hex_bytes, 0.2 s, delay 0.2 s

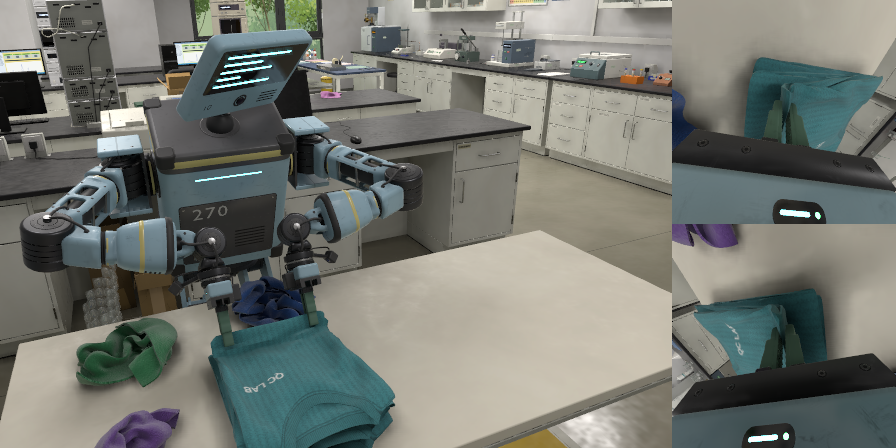R -247 639 948, 20 85 -48, -32 52 79, 6. L -72 641 1024, 19 86 -48, 32 -51 -80, 7. Base. Camera 1516, -1 37 93, 100 3 0

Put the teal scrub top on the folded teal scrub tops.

7FF85E8077CC8057FDF6C8047997FF81D8007FEF5F800800800
